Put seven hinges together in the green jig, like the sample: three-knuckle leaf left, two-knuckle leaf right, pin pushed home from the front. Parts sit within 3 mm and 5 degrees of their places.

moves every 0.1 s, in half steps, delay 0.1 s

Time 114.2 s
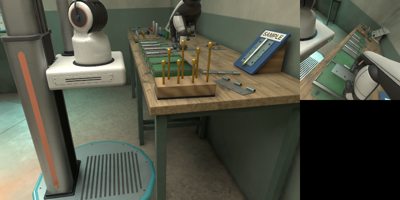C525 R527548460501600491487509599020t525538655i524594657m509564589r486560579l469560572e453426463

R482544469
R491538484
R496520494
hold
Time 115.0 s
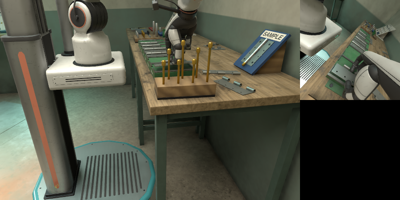C525 R523558453500599488486512598020t525538655i524594657m509564589r486560579l469560572e457427460

hold
R500502496
hold
hold
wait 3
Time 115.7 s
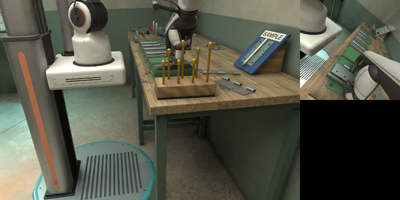C525 R523558453500599488486512598020t525538655i524594657m509564589r486560579l469560572e458427460

hold
Rt500516494r500501500
hold
R498502498500500502500
R498506498500500504500
R498510498502498504500
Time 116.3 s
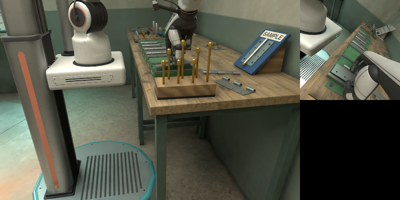C525 R523558453499599488486512598020t524538655i524594657m509564589r486561579l469560572e458427460

R498514498502498504500
R498514498
R500512498
R498510498
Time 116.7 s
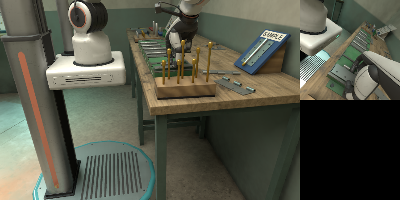C525 R523561453497599489485511598020t524538655i524594657m509564589r486561579l469560572e462428458

R498508498
R498506498t500509497i501491496
R498504498t500501500i500499500
Rt500499500i500501500
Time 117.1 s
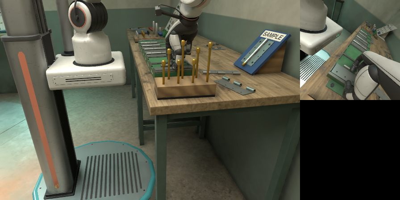C525 R523562453497599489485511598020t524537656i524594657m509564589r486561579l469560572e462428458

Rt500498500i500502500
Rt500497500i500503500
Rt500496500i500503500
Rt499495500i499503500
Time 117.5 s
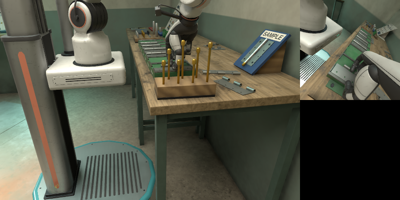C525 R523562453497599489485511598022t524537655i524596657m509564589r486561579l469560572e462428458

Rt499495500i499503500
Rt499496501
Ri500503501
R498500496
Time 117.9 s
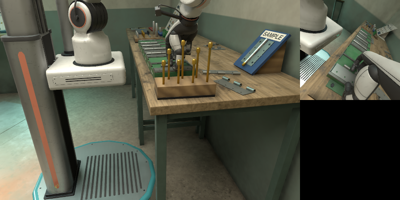C525 R523562453497599489485511598029t523531655i524599656m509564589r486561579l469560572e462428458

R498496496r501500500l499500500
R498488498t500501500
R500480498t501503500i500500499m500499505r500499502l500498503
R500472498t501503499i500499499m500499508r499499505l501499505
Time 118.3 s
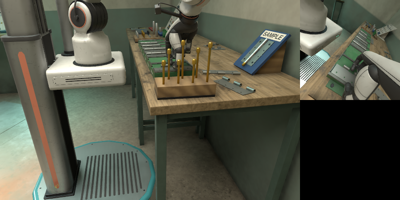C525 R523560453497599489485511598030t523531656i524601657m509564589r487561580l468559572e461428458

R500468496m500499508r500496507l501498504
R498470496t500501499i500499500m500500509r500498508l502498507
R498478496i500499500m500499508r500500506l501499505
R498488498r499500506l500501504
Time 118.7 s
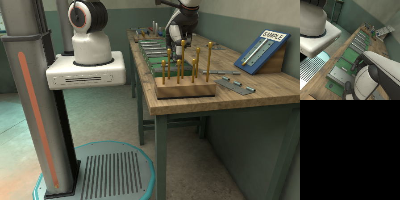C525 R523554453497599489484511598026t524534655i524600656m509562601r486557588l469556579e457427460

R498496498m500500503r500500503l500500502
Rr500500503l500500502
Rr500500502
Rl501499502
R504500506t501506500i501495500
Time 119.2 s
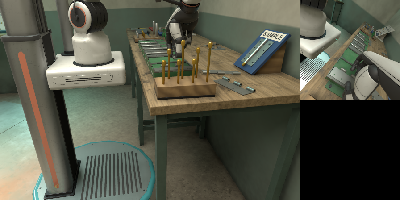C525 R523552453497599489485511598025t523534655i524599656m509562605r486558593l469557583e456427460

R515494521
R526492543502502500500i500495500
R538494564t500502500i500497500
R546498577502502498500t500501500
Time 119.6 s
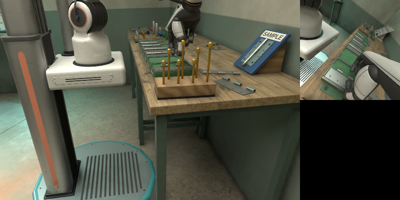C525 R526551458496599489485510598018t524539655i524594656m509562605r486557594l470556584e457427461

R553500585504504498500t500499500i500499500
R555502591t500501499i501496499m500500499r500500499
R555504591506504496500t500501500i500499500m499500500
R555506593t500502499i500498499
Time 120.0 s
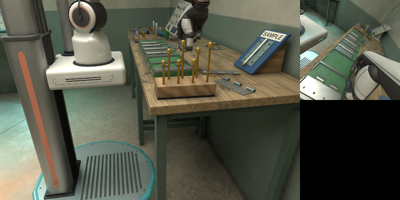C525 R538551477496599490487510599016t524540654i525592656m509562605r486557594l470556584e463428464

R557506591506504496500t500501500i499501500m500500501
R557506593
R557506591506504496500t500500501
R555508591
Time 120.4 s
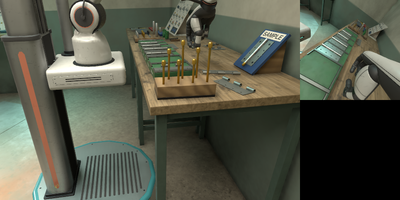C525 R550552497496600491489508599014t524542654i524592656m509562605r486557593l470556584e473431468

R555508593506504496500
R555508593506504496500
R557508593506504496500
R557508589506502494500
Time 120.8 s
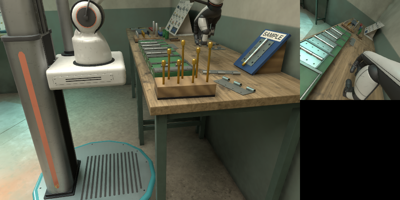C525 R563554518496600493492507599014t524541655i524592656m509562605r486557593l470556584e483436474

R557508591506502494500
R555510589506504496500
R555510591506504496500
R555510593506504496500
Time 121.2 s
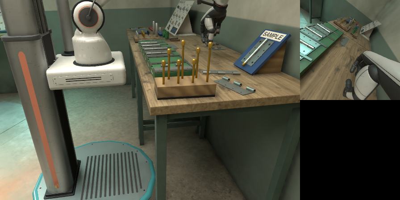C525 R576555538497600495494505600014t524541655i524592656m509562605r486557593l470556584e493444482

R555512589506504496500
R555514589506504496500
R555514589506504496500
R553516587506504494500
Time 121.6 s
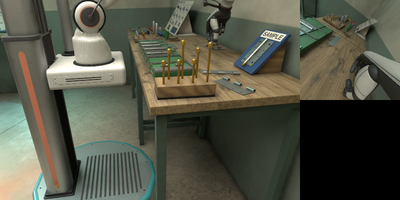C525 R588558558497600497496503600014t524541655i524592656m509562605r486557593l470556584e504457491

R548518577
R537518560506502496500
R524520539
R513516521504502496500
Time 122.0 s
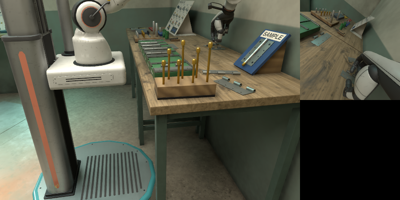C525 R599561576498600499498501600014t524541655i524592656m509562605r486557593l470556584e512474500

R504508508
hold
hold
hold
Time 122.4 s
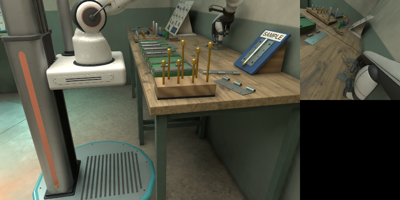C525 R601563579499600500498500600014t524541655i524592656m509562605r486557593l470556584e513478502

hold
hold
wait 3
R482506497
R466512498
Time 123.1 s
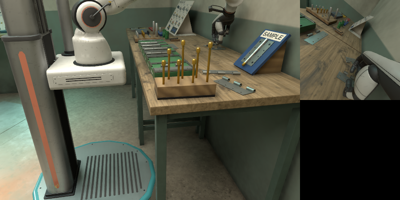C525 R601563579500600500499500600014t524541655i524592656m509562605r486557593l470556584e513477502

R458518498
R462524500
R474532499
R488534497
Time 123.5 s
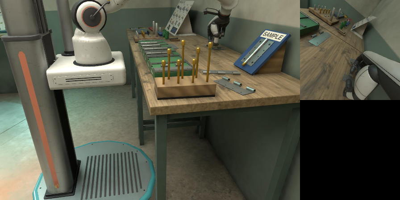C525 R594567579500600500499500600014t524541655i524592656m509562605r486557593l470556584e510470502

R496530496
R496520496
R496508496
R496508496i500501501
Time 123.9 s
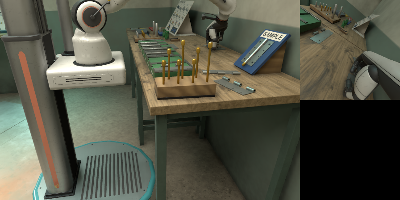C525 R593573580500600500499500600014t524542655i525591655m509562605r486557593l470556584e510472502

hold
Ri500501502
hold
R496504496i499501502
R496502496t500502500i500499502
Rt500505500i500496501
R496502494i500496501
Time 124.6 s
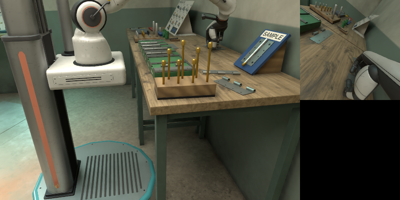C525 R593573580500600500499500600013t525542655i525591656m509562605r486557593l470556584e510472502

Rt500504500i500495500
Rt500498500i500499500
Rt500501498i500497498m500500498r500500499l500500499
Rt501504497i501494497m500499495r500500496l501500496
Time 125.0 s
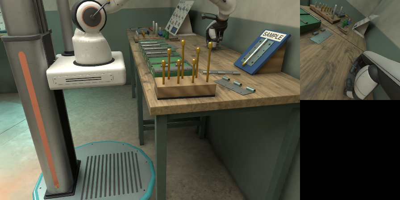C525 R593572580500600500499500600010t524544655i525588656m509562605r486557593l470556584e510472502

Rt501507497i501493497l501501496
R496502496i501494498m500500495r500500496l501501496
R488502495i501493498m500500495r500500496l501501497
R478500493r500500496l501501497
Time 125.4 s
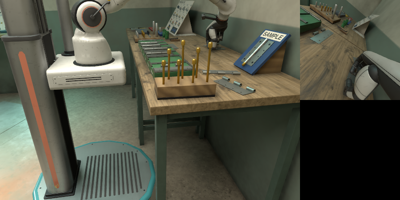C525 R593573580500600500499500600009t524544654i525588656m509562599r486557589l470557579e510472502

R472500494m500500496r500501496l500501497
R470502494m500500496r500501496l500501497
R472502494
R478502493m500501496r499501496l500501497
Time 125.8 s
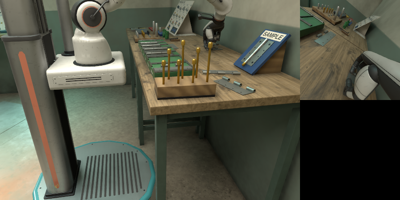C525 R588573579500600500499500600009t525544654i525587656m509561594r486558584l470558575e507467501

R486502495
hold
Rm500502498r500502498l500501499
hold
Rt500506498i501495498m500501499r500501499
R496498498t500502499i500498499m500499501r500499501l500499500
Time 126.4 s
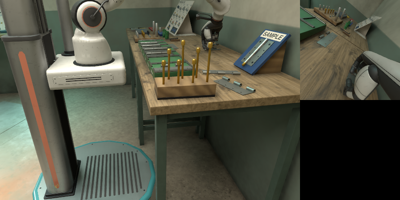C525 R586573578500600500499500600011t525544655i525587656m509564589r486560580l469560572e506464501

R496496498t500499500i500501500l500499501
R498490498t500498500m500499501
R498484498i500502500
R498474498t500499500m500499505r500499503l501500502
R500470498t500499500i500503500m500499508r500499506l502496504
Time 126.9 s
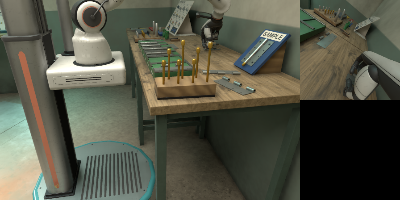C525 R586570578500600500499500600012t525542655i525589656m509563590r486559581l468559573e505464501

R508468496m500500509r500499504l501498504
R520468495m500500509r500499508l501497505
R536468494500500502500m500500507l500500507
R548472491r500500506
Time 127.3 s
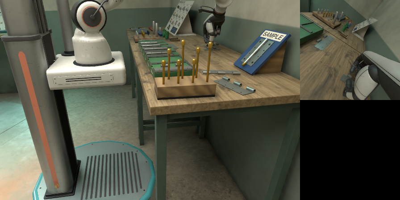C525 R589563578500600500498500600014t525541654i525591656m509562602r486557589l470555579e505463500

R548484491500500502500l501500503
R540494494500500502500r500500502l501500502
R524510495m500500501
R512520493
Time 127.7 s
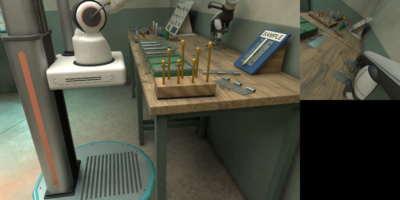C525 R599560577498600500498500600014t524541655i525592656m509562605r486557593l470555584e512473501

R502516496502500500500
R498506496
hold
hold
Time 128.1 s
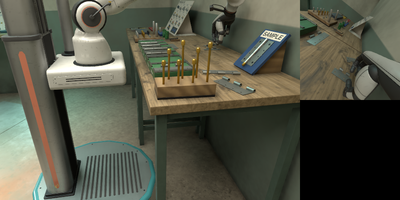C525 R601563577497600500498500600014t524541655i525592656m509562605r486557594l470556585e514477501

hold
hold
hold
R494498498
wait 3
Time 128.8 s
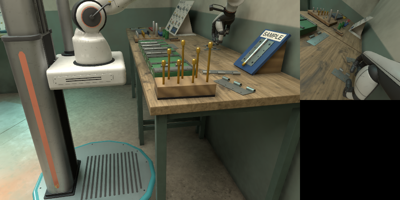C525 R601562577498600500498500600014t524541655i525592656m509562605r486557594l470556585e513477501

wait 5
R484510499500502500500
R474520501500504500500
R472528502500504498500
R478532501500504498500
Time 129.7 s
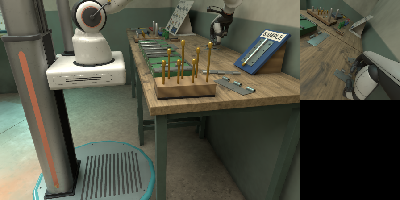C525 R598565578497600500500500600014t524541655i525592656m509562605r486557594l470556585e512474501

R486532501
R492530498
R496522496500500500500
R496516496i499500500
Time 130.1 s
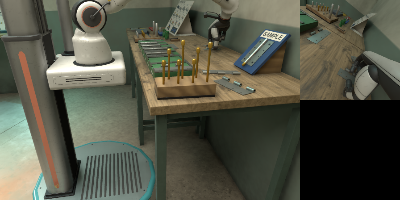C525 R596572578498600500502500600014t524541655i525592656m509562605r486557594l470556585e511473502

R496508498
R496506496i499501501
hold
Ri500502502
hold
R496502496i499502502
R496500496t500503501i500499502
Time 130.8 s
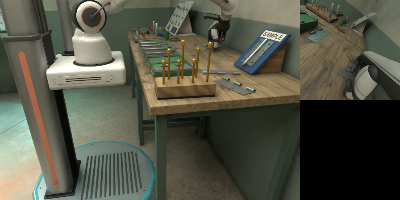C525 R596573578498600500502500600014t525541654i525591655m509562605r486557594l470556585e512474502

Rt500505500i500496501
hold
Rt500499500i501495500
Rt500499500i500499500
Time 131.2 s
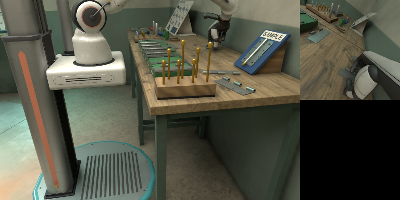C525 R596572578498600500502500600009t525545655i525589657m509562605r486557594l470556585e511474502

Rt500503498i500496498m500500498r500500498l500500498
Rt501508496i501493496m500499495r500500496l500500496
Rt501511495i502490495r500500496l501500496
Ri502490496m500500495r500500496l501501496
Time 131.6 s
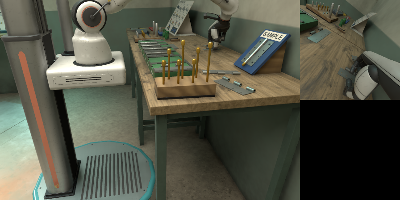C525 R596573578498600500502500600009t525544655i525587656m509561602r486557591l470556582e511474502

R496498496t501512496i502489496m500500495r500500496l501501496
R496492496r500500496
R496486496m500500496r500501496l500501497
R496478498m500500496r499501496l500501497
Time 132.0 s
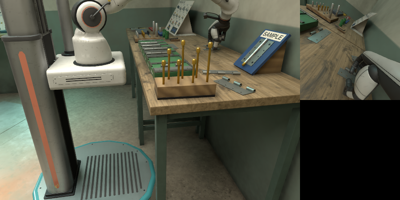C525 R596571578498600500502500600009t525544655i525587657m509561596r487557585l470557577e511473501

R492464498
R484448501m500501496r499501497l500501497
R462436504498498500500
R436436510494494500500
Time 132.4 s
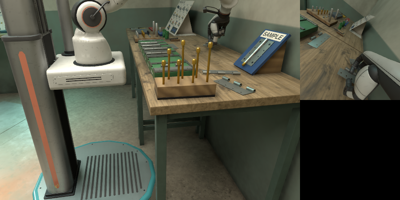C525 R594563579498600500502500600009t525544655i525587657m509562591r486558582l469558574e509469501

R415448513494494498500m500502498r500502498l500501498
R399464516494494500500
R393478516494494500500
R389484518494494502500r500502499
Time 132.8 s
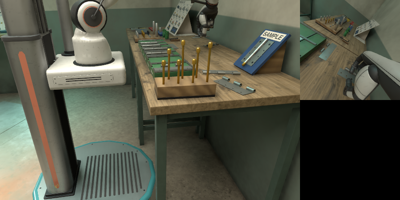C525 R575553582499600496498504600010t525544655i525587657m509564589r486560580l469559572e497454501

R389488518494496502500
R389492518496496502500
R389496516496496502500
R391498516496496500500
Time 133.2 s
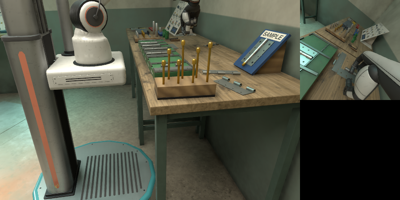C525 R551552586499600492495508600010t525544655i525587657m509564589r486561579l469559572e483443500

R387498518496496500500
R389498516496496502500
R389500516496494502500
R389500518496494502500
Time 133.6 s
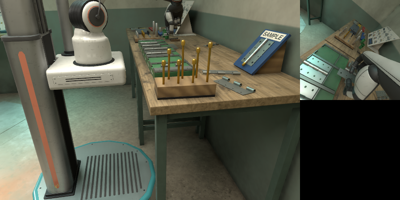C525 R528551590500599489492511599010t525544655i525587657m509564589r486561579l469559572e471436498

R391498518496496500500
R395500516494494500500
R407508513494494500500
R427520512496496502500
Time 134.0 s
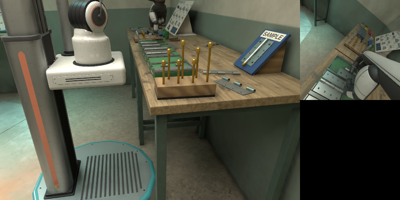C525 R503552595501599484488516598010t525544655i525587657m509564589r486561579l469559572e459432497

R454530507498496502500
R480530501
R494520496
hold
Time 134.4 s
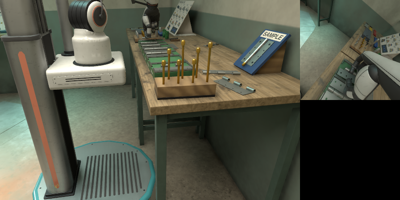C525 R497558596501599483486517598010t525544655i525587657m509564589r486561579l469559572e458432499

hold
hold
R498500498
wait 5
R500502498500502502500
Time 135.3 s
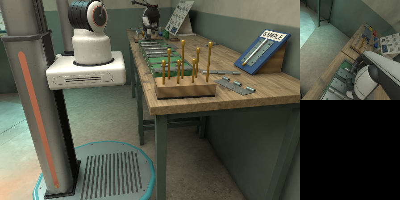C525 R497558596500599483486516598010t525544655i525587657m509564589r486561579l469559572e459432499

R502504500500506504500
R504508500500506506500
R502512500502506506500
R500514498
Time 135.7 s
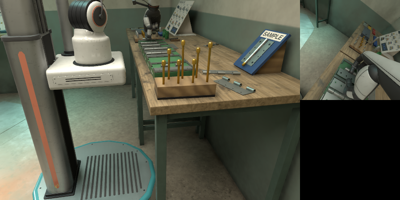C525 R497559597496599484489516598010t525544655i525587657m509564589r486561579l469559572e460433500

R498512496
R498510496
R498508498t500508497i501491496
R498504498t500503499i500497499
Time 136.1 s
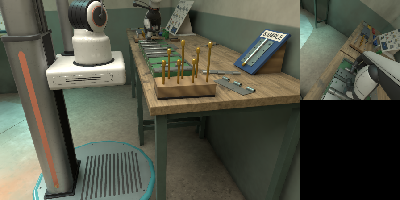C525 R497562597495599484490515598010t525544655i525587657m509564589r486561579l469559572e461434501

Rt500500499i500501500
Rt500499500i500502500
Rt500498500i500503500
Rt500497500i500503500
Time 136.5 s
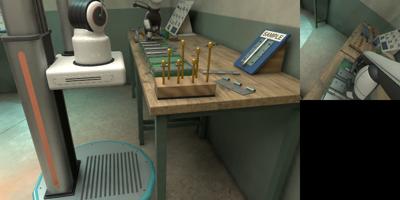C525 R497562597495599484490515598011t525544655i525588657m509564589r486561579l469559572e461434501

Rt500495500i500504500
Rt500495500i500504500
Rt500497500
Rt500501500i499503501
